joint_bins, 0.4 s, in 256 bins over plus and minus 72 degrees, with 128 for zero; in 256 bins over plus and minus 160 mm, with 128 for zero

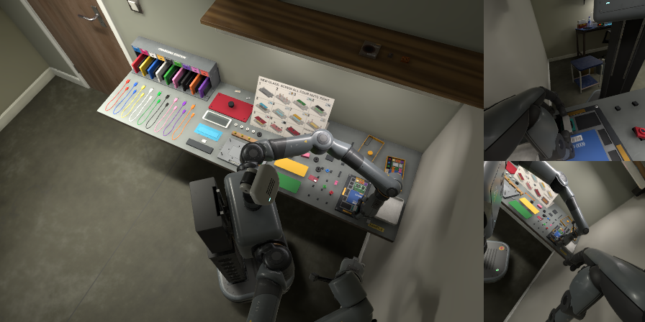R joints 95 141 -61 124 -44 92 144, 276 -317 1180, -4 -24 -97, 65 73 -21, 96, tips 17 -13 122, 29 106 123, 6 107 125, -18 107 121. L joints 85 24 -86 59 134 -88 -66, 516 0 829, -32 29 -90, 52 85 9, 14, tips 17 -25 108, 26 -67 109, 6 -44 68, -13 -42 60. Torso joints 577. Base. Camera 14 -427 2304, 2 48 -88, 98 -20 -8

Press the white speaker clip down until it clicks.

128 128 127 128 128 127 128 255 128 128 128 128 128 128 128 128 128 128 128 128 127 125 126 124 128 129 125 0 128 127 127 128 129 128 128 128 128 128 128 127 129 128 128 128
